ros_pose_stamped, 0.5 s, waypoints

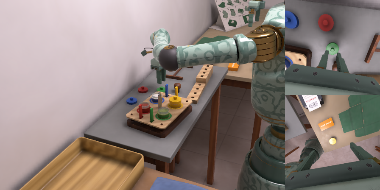R 383 -401 224, 0 -1 -100, 14 -99 1, 110. L 535 234 63, -1 1 -100, 14 -99 -1, 26. Base. Camera -338 1256 705, 62 -63 -47, -73 -68 -5
right_pose: {position: {x: 0.3830, y: -0.4005, z: 0.2238}, orientation: {x: 0.997, y: 0.072, z: 0.000, w: 0.003}}
right_gripper: {position: 0.1100}
left_pose: {position: {x: 0.5345, y: 0.2336, z: 0.0626}, orientation: {x: -0.997, y: -0.072, z: 0.003, w: 0.003}}
left_gripper: {position: 0.0256}
base: {forward: 0.0000, left: 0.0000, turn_left: 0.000}

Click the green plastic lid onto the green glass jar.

right_pose: {position: {x: 0.3825, y: -0.4003, z: 0.2240}, orientation: {x: 0.997, y: 0.072, z: 0.000, w: 0.003}}
left_pose: {position: {x: 0.5353, y: 0.2341, z: 0.0232}, orientation: {x: -0.997, y: -0.071, z: -0.001, w: 0.002}}
